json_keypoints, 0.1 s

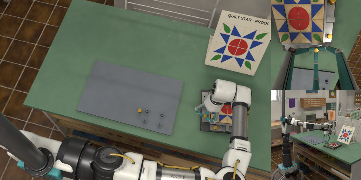R 433 -544 42, 0 1 -100, -93 37 1, 12, tips 0 -11 198, 12 7 199, -10 7 199. Base. Camera -82 -333 1333, 39 10 -91, 25 -97 0
{"arm": {"points": [432.9, -545.4, 162.4, 447.5, -550.4, 42.4, 417.7, -538.5, 42.5], "thumb": [0.0, -11.0, 198.3], "index": [11.8, 7.3, 199.4], "middle": [-10.2, 7.0, 199.2]}, "base": [0.0, 0.0, 0.000]}

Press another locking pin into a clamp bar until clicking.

{"arm": {"points": [432.9, -545.9, 155.0, 453.3, -553.3, 34.9, 412.1, -536.9, 35.1], "thumb": [0.0, 9.5, 190.3], "index": [-18.9, -10.9, 183.7], "middle": [20.9, -10.0, 183.2]}, "base": [0.0, 0.1, 0.000]}
